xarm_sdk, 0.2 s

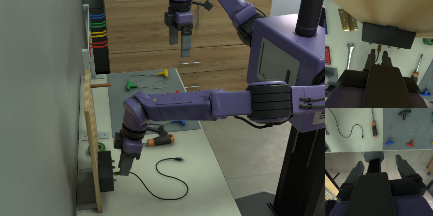R 391 -165 367, 0 0 -100, 0 -100 0, 94. L 643 60 114, 25 -4 -97, -16 -99 0, 22. Camera 794 868 853, -27 -79 -55, -95 32 0
right.set_servo_cartesian([391.1, -165.3, 366.5, -179.9, 0.0, 0.1])
right.set_gripper_position(850)
left.set_servo_cartesian([642.6, 60.4, 113.6, -179.9, -14.6, -9.1])
left.set_gripper_position(201)

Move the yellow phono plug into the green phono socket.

right.set_servo_cartesian([390.7, -165.0, 366.6, -179.9, 0.0, 0.1])
left.set_servo_cartesian([649.8, 58.6, 100.4, -179.9, -14.9, -9.1])
